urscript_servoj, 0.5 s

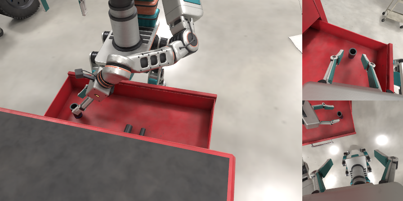R joints 141 14 -95 93 -93 112 -138, 494 -21 1052, 0 0 -100, 0 -100 0, 144. L joints 71 22 -42 79 107 -94 -14, 711 60 811, 12 -68 -72, -99 -17 0, 68. Torso joints 167. Camera 1174 497 1527, -58 -19 -79, -25 97 -5
servoj([2.4656, 0.2385, -1.6539, 1.6277, -1.6150, 1.9633, -2.4086]) # right
rq_move(0) # right
servoj([1.2373, 0.3768, -0.7254, 1.3805, 1.8655, -1.6440, -0.2494]) # left
rq_move(135) # left
set_torso([0.167])

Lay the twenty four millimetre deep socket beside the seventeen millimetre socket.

servoj([1.2151, 0.3463, -0.7295, 1.3468, 1.8269, -1.6115, -0.2853]) # left
